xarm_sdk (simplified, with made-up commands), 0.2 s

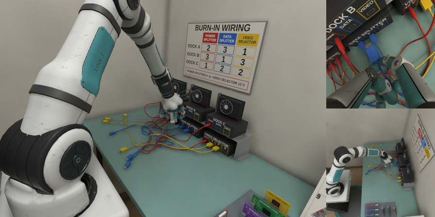R 635 306 924, 49 2 -87, -87 -4 -49, 39, tips 0 28 99, 8 -3 147, 16 22 108, -16 22 108, -8 -3 147. Base. Camera 51 -343 1305, 56 75 -36, 81 -58 6
arm.set_servo_cartesian([635.3, 306.0, 924.4, -150.4, -0.1, -87.3])
arm.set_gripper_position(208)
arm.move_thumb(0.0, 28.4, 99.5)
arm.move_index(8.4, -2.9, 146.9)
arm.move_middle(15.6, 22.0, 108.1)
arm.move_ring(-15.6, 21.8, 108.0)
arm.move_little(-7.5, -2.8, 146.6)
base.move(0.0, 0.0, 0.0)

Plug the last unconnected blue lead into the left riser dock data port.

arm.set_servo_cartesian([631.7, 350.7, 944.6, -150.8, -0.2, -86.0])
arm.set_gripper_position(206)
arm.move_thumb(0.0, 27.8, 99.8)
arm.move_index(-11.1, -0.8, 134.5)
arm.move_middle(15.7, 22.1, 108.2)
arm.move_ring(-16.0, 21.6, 108.2)
arm.move_little(10.0, -0.5, 135.6)
base.move(0.1, 0.1, 0.0)
